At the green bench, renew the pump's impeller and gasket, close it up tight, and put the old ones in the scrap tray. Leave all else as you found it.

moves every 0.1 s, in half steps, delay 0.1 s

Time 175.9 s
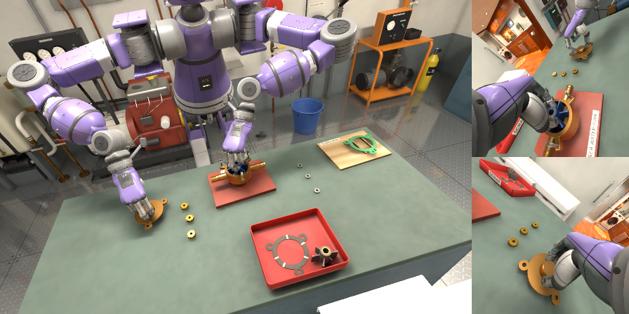C541 R415641359500600501544500410030t515524624i524569625m506570625r490543556e346557414 L485627385502600495546504589016t515472624i524441625m505442624r490457556e565560432

L502516500
L502520500
Rt502519495i499491498 L504524500
L504524500
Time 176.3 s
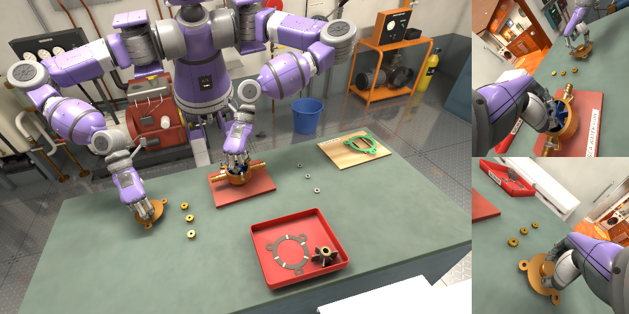C541 R415641359500600501544500410030t515524624i524569625m506570625r490543556e346557414 L485629385501600495546504589016t515472624i524441625m505442624r490457556e565561432

L504524500t503473490i497513495m500512495
L504524500
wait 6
L504520500t503476493i499511496m500510496
L504516500t503479494i499510497m500509496
L502510502t502481495i499509497m501508497e498498498
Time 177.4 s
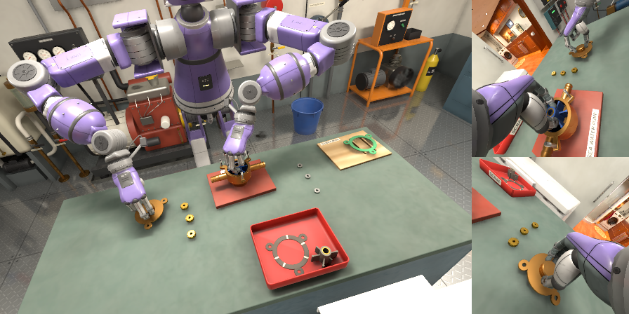C541 R415641360500600501544500410030t515524624i524569625m506570625r490543556e346557414 L485629385501600495546504589016t514473623i524442625m505442624r490457556e565561433

L502504502t502482495i498508497m501507497
L500500502t502484496i498508497m500507497
L500498502
Lt502485497i499508498
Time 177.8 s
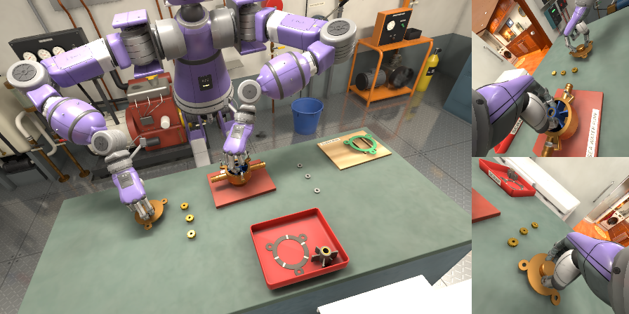C541 R415641359500600501544500410030t515524624i524569625m506570625r490543556e346557414 L485629385502600495546504589017t515473624i524441625m506441625r490457556e565560432

hold
Li499507498
L500500502t501486496m500507497
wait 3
Lt501493499i499504499m500504499
Lt500500501i500501500m500501500
Lt500501500i500499500m500499500
L500494502t500501500i500498500m500498500
L500474502t500502499i500498499m500498499
